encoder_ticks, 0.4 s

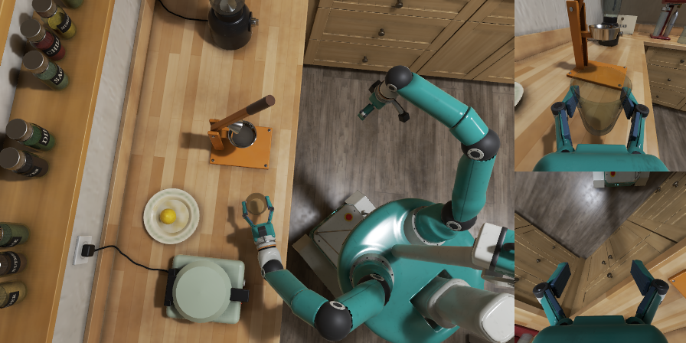R joints -13 28 69 -20 88 14, 524 -197 159, 0 0 -100, 0 100 0, 96. L joints 35 13 127 105 55 21, 530 310 101, 89 -43 -18, -44 -90 0, 68. Torso joints 484. Camera 436 389 1373, 13 -12 -98, -63 -77 1
1905,2363,2833,1825,3048,2208,96,2443,2201,3495,3245,2669,2290,68,484

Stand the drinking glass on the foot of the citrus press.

1905,2364,2832,1826,3049,2208,96,2292,2318,3367,3383,2575,2257,58,484
